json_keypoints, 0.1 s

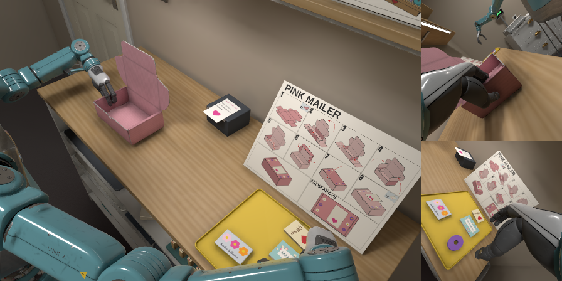R 449 -674 1020, 0 -1 -100, 94 35 -1, 77, tips 15 1 125, 21 93 126, 4 93 125. L 521 233 861, 0 -39 -92, 0 92 -39, 4, tips 17 -40 122, 22 -58 125, 5 -58 124. Base. Camera 134 -737 1630, 48 51 -71, 73 -69 0
{"right": {"points": [449.7, -673.4, 1140.3, 403.8, -691.1, 1020.6, 494.9, -657.5, 1020.0], "thumb": [15.2, 0.8, 124.6], "index": [21.2, 93.1, 125.7], "middle": [4.2, 92.7, 125.2]}, "left": {"points": [520.6, 279.2, 971.5, 520.7, 243.5, 856.3, 520.6, 221.8, 865.4], "thumb": [16.5, -39.6, 122.1], "index": [22.4, -57.8, 125.0], "middle": [4.8, -58.4, 123.7]}, "base": [0.0, 0.0, 0.000]}

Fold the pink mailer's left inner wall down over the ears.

{"right": {"points": [452.6, -671.3, 1136.2, 406.3, -688.5, 1016.5, 498.1, -655.9, 1015.9], "thumb": [14.9, 0.3, 124.6], "index": [21.0, 93.9, 125.9], "middle": [4.2, 91.8, 125.2]}, "left": {"points": [520.6, 279.3, 970.9, 520.8, 241.8, 856.5, 520.7, 223.3, 864.4], "thumb": [18.0, -62.7, 111.6], "index": [20.1, -40.1, 116.9], "middle": [4.9, -47.5, 117.3]}}
